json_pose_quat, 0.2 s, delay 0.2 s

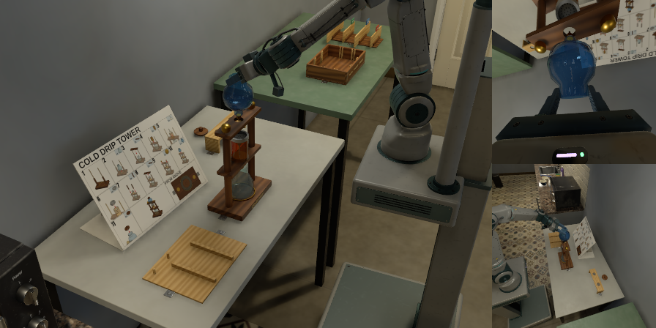R 547 174 442, 74 -29 -60, 37 93 0, 53. Base. Camera -68 1550 1167, 33 -76 -56, -92 -39 -1
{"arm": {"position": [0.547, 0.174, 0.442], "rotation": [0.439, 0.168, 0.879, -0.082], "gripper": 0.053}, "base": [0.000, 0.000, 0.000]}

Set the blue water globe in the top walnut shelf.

{"arm": {"position": [0.546, 0.174, 0.431], "gripper": 0.047}}
